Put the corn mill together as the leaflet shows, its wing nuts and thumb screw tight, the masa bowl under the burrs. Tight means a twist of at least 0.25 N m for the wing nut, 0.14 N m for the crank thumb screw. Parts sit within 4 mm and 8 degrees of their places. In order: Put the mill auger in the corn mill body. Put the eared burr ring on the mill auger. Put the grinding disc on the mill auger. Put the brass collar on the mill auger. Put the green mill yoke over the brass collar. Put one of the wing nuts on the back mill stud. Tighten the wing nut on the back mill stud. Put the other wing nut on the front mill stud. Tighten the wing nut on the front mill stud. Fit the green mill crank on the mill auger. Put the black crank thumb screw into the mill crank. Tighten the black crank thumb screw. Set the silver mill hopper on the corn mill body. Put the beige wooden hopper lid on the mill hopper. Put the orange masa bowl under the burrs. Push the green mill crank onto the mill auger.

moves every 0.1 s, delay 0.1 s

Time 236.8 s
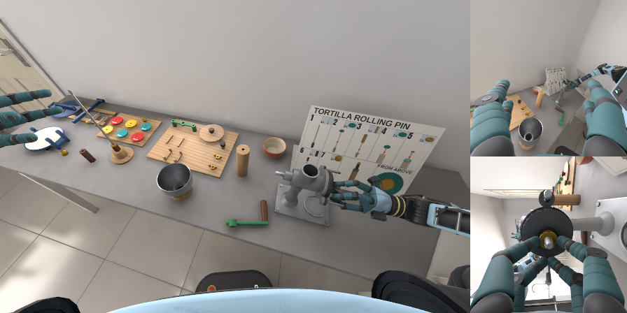C552 R577623306405506531505600498022t518481631i519519631m481505631r481492630e625557245 L408552315592507538539474411112t519566631i519434631m481434631r481566631e384591236

Rt500495500i500505500m500505500r500495500
Rt500489500i500511500m500520500r500483500
Rt500493500i500508500
Rt500498500i500502500m500515500r500487500
R501499499
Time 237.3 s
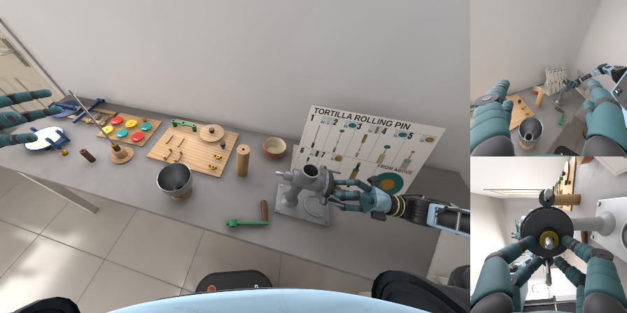C552 R577623306405506531506600498041t519472631i519529631m481520631r481479631e625557245 L408552315592507538539474411112t519566631i519434631m481434631r481566631e384591236

R512499496
R525497492500500499500
R530490500503499492500
R525481513506498483500
R514472528511496473500
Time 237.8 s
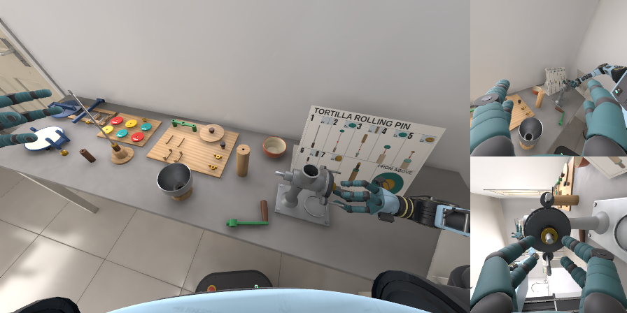C552 R582622305405508531507600498038t519473631i519527631m481527631r481473631e626556243 L408552315592507538539474411112t519566631i519434631m481434631r481566631e384591236

R505469535513494466500
R499467539515492462500
R498467539514490461500
R497468539513489462500
R498469538512488465500
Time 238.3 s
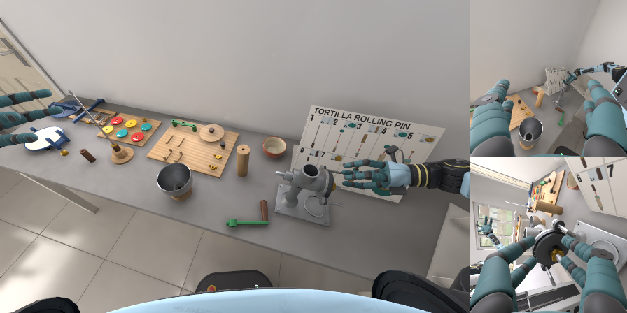C552 R585612317413543526548587516038t519473631i519527631m481527631r481473631e626549237 L408552315592507538539474411112t519566631i519434631m481434631r481566631e384591236

R498472535510489470500
R498476530507490476500
R499483521505494484500
hold
R500496504501499496500
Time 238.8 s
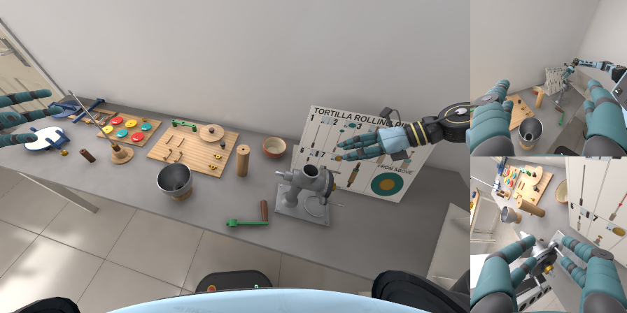C552 R585602330433571521573559534038t519473631i519527631m481527631r481473631e626550243 L408552315592507538539474412112t519566631i519434631m481434631r481566631e384591236

R500498500
hold
hold
B501501501
B504506504
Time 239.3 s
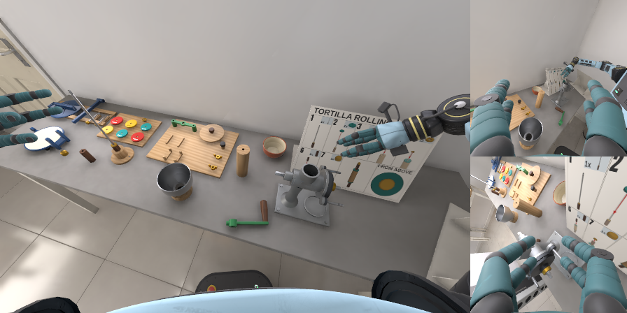C552 R585601332435573521575556535038t519473631i519527631m481527631r481473631e626551244 L408552315592507538539474411112t519566631i519434631m481434631r481566631e384591236

B509514508
B515523513
B521531518
B526538523
R498499500500500500500 B530545528
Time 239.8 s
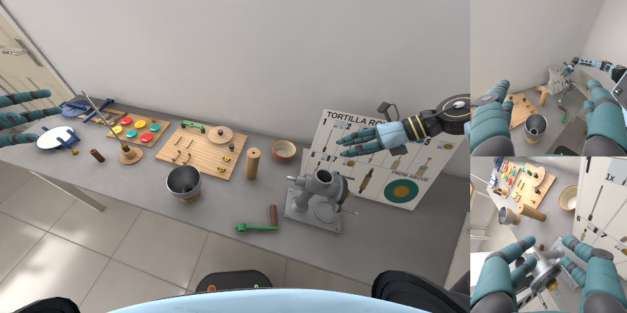C552 R584601332435573521575557535038t519473631i519527631m481527631r481473631e624551245 L407552315592507538539474411112t519566631i519434631m481434631r481566631e382591237

B534551531
B537555533
R498499499 B539558535
B539561536
B540562537
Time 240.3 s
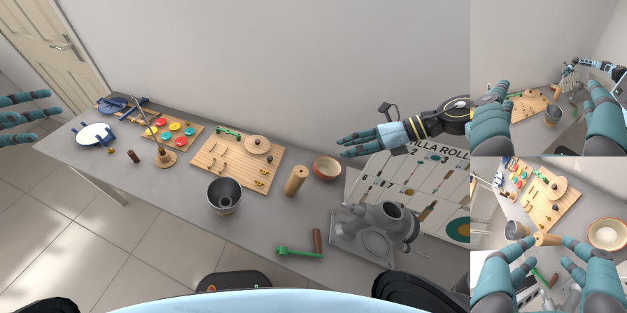C552 R585601332435573521575557535038t519473631i519527631m481527631r481473631e625551244 L408552315592507538539474412112t519566631i519434631m481434631r481566631e383591236

B539561536
B538558536
B536555533
B534551531
B530546527
